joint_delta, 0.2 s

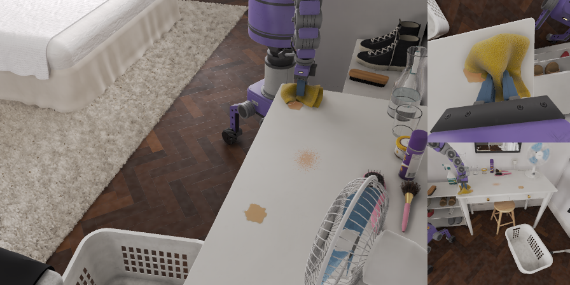R joints 23 23 16 16 -16 15 -71, 475 -390 795, -1 1 -100, -49 87 1, 20. Torso joints 105. Base. Camera 1352 -1473 1678, -62 46 -64, 63 78 -4

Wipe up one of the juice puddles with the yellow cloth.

R491520500466554525452491
